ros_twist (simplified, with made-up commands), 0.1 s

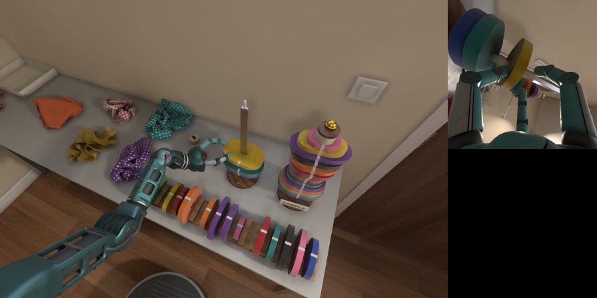R 690 -180 991, 59 -81 -2, 2 -2 100, 50, tips 0 -35 152, 28 16 152, -28 16 152. Base. Camera 246 -358 1692, 53 22 -82, 30 -95 -6

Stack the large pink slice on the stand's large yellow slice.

twist: {linear: {x: -0.031, y: 0.047, z: -0.071}, angular: {x: 0.00, y: 0.00, z: 0.00}}
gripper: {position: 0.049}
thumb: {thumb_x: 0.000, thumb_y: 0.000, thumb_z: 0.000}
index: {index_x: 0.000, index_y: 0.000, index_z: 0.000}
middle: {middle_x: 0.000, middle_y: 0.000, middle_z: 0.000}
cmd_vel: {linear: {x: 0.000, y: 0.000}, angular: {z: 0.00}}
